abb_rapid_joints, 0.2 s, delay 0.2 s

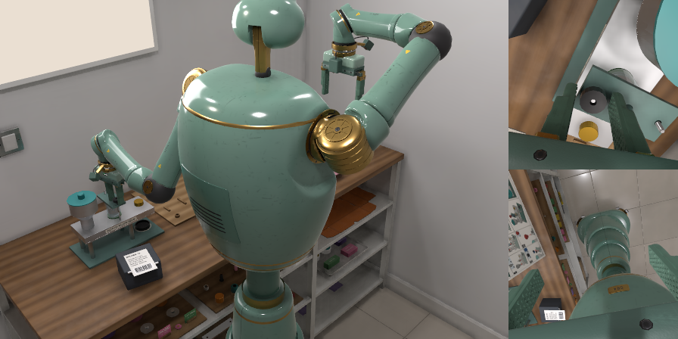R joints 124 8 -97 95 -90 104 -129, 347 26 582, 0 0 -100, 0 -100 0, 110. L joints -28 4 96 99 78 -132 153, -135 581 199, 0 0 -100, -24 97 0, 34. Torso joints 567. Base. Camera -766 -837 1113, 58 65 -48, 74 -68 -3
T_ROB_R: MoveAbsJ [123.6,8.3,-97.2,95.0,-90.0,103.6,-129.1], vmax, fine, tool0;
T_ROB_R: g_MoveTo 110.0;
T_ROB_L: MoveAbsJ [-28.1,4.4,96.0,98.8,77.5,-131.6,152.9], vmax, fine, tool0;
T_ROB_L: g_MoveTo 34.3;
Set_torso [567.4];
Set_base [0.0,0.0,0.0];

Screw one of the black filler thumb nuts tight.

T_ROB_L: MoveAbsJ [-28.1,4.5,96.1,98.8,77.6,-131.7,154.1], vmax, fine, tool0;
T_ROB_L: g_MoveTo 17.3;
